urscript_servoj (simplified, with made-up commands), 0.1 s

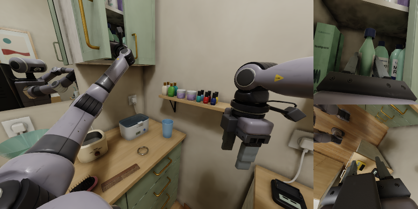R joints 129 -12 -117 56 -40 87 108, 445 65 252, 0 0 -100, 77 64 0, 56. L joints 106 57 -58 56 -37 -65 -128, 439 722 629, 4 88 47, 100 -4 -2, 44. Torso joints 327. Head 43 18. Camera 127 64 475, 70 65 -31, 68 -73 0
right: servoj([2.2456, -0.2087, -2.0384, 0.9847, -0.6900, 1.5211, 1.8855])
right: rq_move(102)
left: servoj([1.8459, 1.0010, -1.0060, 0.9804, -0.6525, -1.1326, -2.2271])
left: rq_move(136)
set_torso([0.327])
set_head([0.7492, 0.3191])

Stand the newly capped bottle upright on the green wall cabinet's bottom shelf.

right: servoj([2.2462, -0.2071, -2.0383, 0.9873, -0.6901, 1.5200, 1.8860])
left: servoj([1.8336, 1.0120, -1.0047, 0.9997, -0.6501, -1.1408, -2.2239])
left: rq_move(152)
